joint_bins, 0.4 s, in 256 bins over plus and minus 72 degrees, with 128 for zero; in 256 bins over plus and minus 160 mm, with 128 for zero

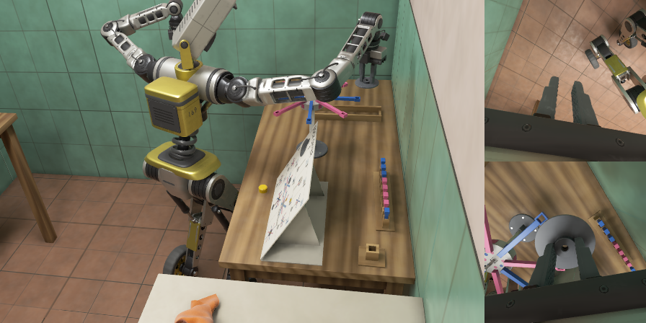R joints 140 77 -115 75 -86 115 -2, 372 -542 344, 0 0 -100, -3 -100 0, 27. L joints 127 71 -96 125 117 -106 11, 305 276 316, 0 0 -100, -73 -69 0, 20. Torso joints 355. Base. Camera -1186 -1150 1165, 65 50 -58, 57 -82 -8

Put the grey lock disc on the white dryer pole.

165 117 94 146 152 128 150 0 128 128 128 128 128 128 128 46 128 128 128 128
